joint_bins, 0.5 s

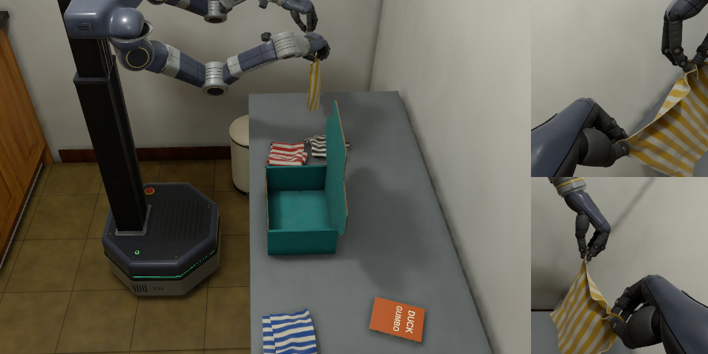R joints -22 58 36 77 23 -93 -54, 629 -39 1093, 25 34 -91, 53 73 42, 0, tips 16 44 122, 21 58 125, 4 57 124, -13 55 122, -28 57 109. L joints 35 59 -52 95 36 -69 16, 627 142 1092, 35 -8 -93, -88 30 -36, 0, tips 14 -39 125, 21 -51 126, 4 -50 126, -12 -47 122, -28 -48 110. Torso joints 611. Base. Camera 455 -1609 2044, 1 72 -69, 100 -1 0

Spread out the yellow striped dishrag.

135 141 131 102 125 134 117 1 128 128 128 128 128 128 128 128 128 128 128 128 128 128 128 119 122 130 121 99 140 151 1 128 128 128 128 128 128 128 128 128 128 128 128 128 128 128 128 128 128 128
